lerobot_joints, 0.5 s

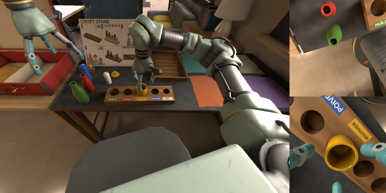R joints 89 30 -76 102 -135 130 116, 487 -124 104, 1 0 -100, 0 100 0, 74, tips 0 -45 146, 39 22 147, -39 23 146. L joints 123 29 -106 77 -104 121 -91, 539 191 260, -1 0 -100, -9 -100 0, 142, tips 0 82 147, 71 -41 147, -71 -41 147. Torso joints 247. Base. Head -16 50. Camera 100 -21 477, 61 -18 -77, -28 -96 0
{"right_j1.pos": 89.4, "right_j2.pos": 29.9, "right_j3.pos": -75.7, "right_j4.pos": 102.5, "right_j5.pos": -135.0, "right_j6.pos": 129.9, "right_j7.pos": 115.7, "right_grip.pos": 52, "right_thumb_x.pos": 0.0, "right_thumb_y.pos": -44.7, "right_thumb_z.pos": 146.3, "right_index_x.pos": 38.9, "right_index_y.pos": 22.4, "right_index_z.pos": 146.6, "right_middle_x.pos": -39.2, "right_middle_y.pos": 22.9, "right_middle_z.pos": 146.3, "left_j1.pos": 123.2, "left_j2.pos": 28.9, "left_j3.pos": -105.7, "left_j4.pos": 76.7, "left_j5.pos": -103.8, "left_j6.pos": 121.0, "left_j7.pos": -90.9, "left_grip.pos": 100, "left_thumb_x.pos": 0.0, "left_thumb_y.pos": 82.0, "left_thumb_z.pos": 146.6, "left_index_x.pos": 71.1, "left_index_y.pos": -41.0, "left_index_z.pos": 146.5, "left_middle_x.pos": -71.1, "left_middle_y.pos": -41.0, "left_middle_z.pos": 146.5, "t1.pos": 246.7, "forward.pos": 0.0, "left.pos": 0.0, "turn_left.pos": 0.0, "pan.pos": -16.2, "tilt.pos": 50.2}

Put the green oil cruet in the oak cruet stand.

{"right_j1.pos": 96.3, "right_j2.pos": 40.8, "right_j3.pos": -76.3, "right_j4.pos": 105.2, "right_j5.pos": -130.2, "right_j6.pos": 133.4, "right_j7.pos": 106.9, "right_grip.pos": 52, "right_thumb_x.pos": 0.0, "right_thumb_y.pos": -44.3, "right_thumb_z.pos": 146.3, "right_index_x.pos": 38.6, "right_index_y.pos": 22.1, "right_index_z.pos": 146.5, "right_middle_x.pos": -38.9, "right_middle_y.pos": 22.7, "right_middle_z.pos": 146.5, "left_j1.pos": 123.1, "left_j2.pos": 28.9, "left_j3.pos": -105.7, "left_j4.pos": 76.7, "left_j5.pos": -103.8, "left_j6.pos": 121.0, "left_j7.pos": -90.9, "left_grip.pos": 100, "left_thumb_x.pos": 0.0, "left_thumb_y.pos": 82.0, "left_thumb_z.pos": 146.6, "left_index_x.pos": 71.1, "left_index_y.pos": -41.0, "left_index_z.pos": 146.5, "left_middle_x.pos": -71.1, "left_middle_y.pos": -41.0, "left_middle_z.pos": 146.5, "t1.pos": 246.7, "forward.pos": 0.0, "left.pos": 0.0, "turn_left.pos": 0.0, "pan.pos": -16.2, "tilt.pos": 50.2}
